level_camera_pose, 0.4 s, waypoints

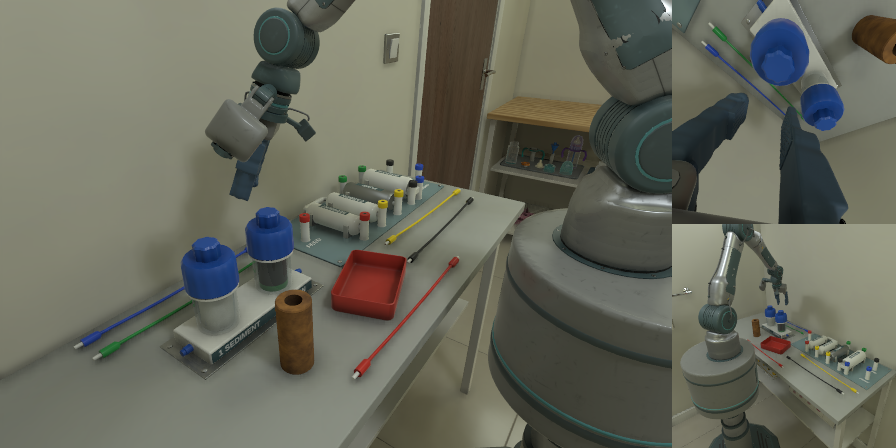R -161 273 650, -36 93 -6, -1 -7 -100, 44. Base. Camera 508, 0 46 89, 100 0 0
R460568412464593494499493400044 B500500500

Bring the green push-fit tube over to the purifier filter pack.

R430577390459588474537490408044
